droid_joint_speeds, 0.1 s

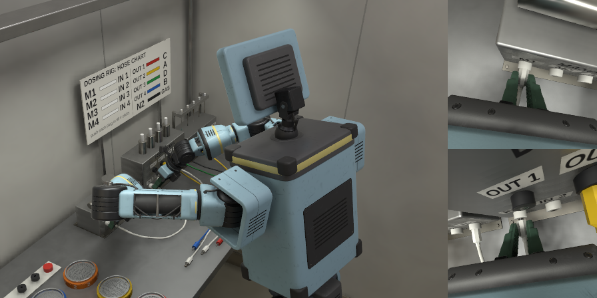R joints 94 4 -102 65 68 -45 58, 604 67 52, 43 33 -84, 29 -93 -22, 15. L joints 110 52 -124 106 -128 56 -91, 523 329 48, 45 15 -88, 30 -95 0, 15. Torso joints 488. Base. Camera -714 1054 1218, 59 -62 -51, -70 -71 4

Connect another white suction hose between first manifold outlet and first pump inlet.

[-0.03, -0.08, 0.05, -0.20, 0.08, 0.02, -0.17, 1.00, 0.01, 0.11, 0.00, 0.31, -0.18, 0.15, 0.20, 1.00, 0.000, 0.000, 0.000, 0.00]
